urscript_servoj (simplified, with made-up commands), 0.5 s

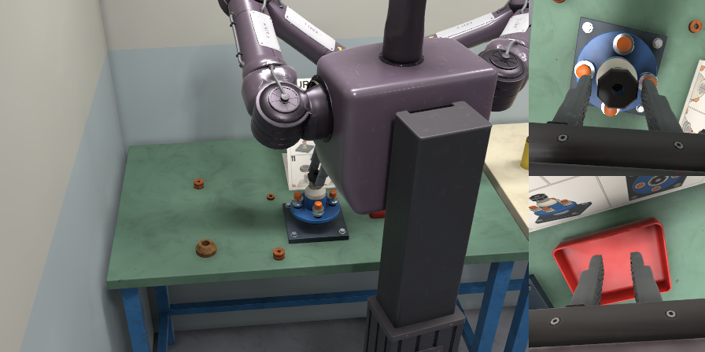R joints 106 50 -124 127 -67 -4 5, 357 -197 112, 0 0 -100, -38 -92 0, 27. L joints 120 1 -119 125 -65 15 111, 299 58 153, 2 26 -97, 100 -9 0, 50. Torso joints 802. Base. Camera -929 546 1047, 79 -23 -56, -29 -96 -2
right: servoj([1.8569, 0.8744, -2.1621, 2.2191, -1.1655, -0.0719, 0.0959])
right: rq_move(193)
left: servoj([2.0874, 0.0144, -2.0837, 2.1801, -1.1264, 0.2648, 1.9440])
left: rq_move(139)
set_torso([0.802])
set_base([0.000, 0.000, 0.0000])

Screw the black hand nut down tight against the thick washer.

right: servoj([1.8594, 0.8726, -2.1598, 2.2212, -1.1683, -0.0692, 0.1001])
left: servoj([2.0892, 0.1291, -2.1015, 2.2420, -1.0538, 0.2010, 1.9055])
set_torso([0.801])
set_base([0.000, 0.000, -0.0002])
